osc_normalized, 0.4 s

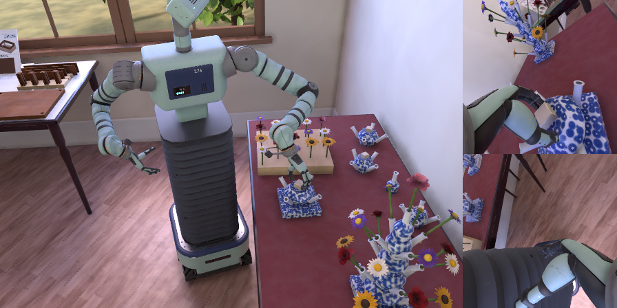R 125 -202 817, -33 92 -23, 54 -2 -84, 81, tips 13 -10 103, 18 89 104, 3 90 105. L 463 315 818, 0 0 -100, -87 -49 0, 53, tips 13 -7 104, 20 -72 106, 5 -72 106. Base. Camera 1444 -171 1781, -78 18 -60, 27 96 -6

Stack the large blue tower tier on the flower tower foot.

[0.000, 0.000, 0.000, 0.000, 0.000, 0.000, -1.00, 0.000, 0.000, 0.000, 0.000, 0.000, 0.000, 0.000, 0.000, 0.000, 0.014, 0.204, 0.283, 0.000, -0.002, 0.195, -0.31, 0.000, 0.000, 0.000, 0.000, 0.000, 0.000, 0.000, 0.000, 0.000, 0.000, 0.000, 0.000]
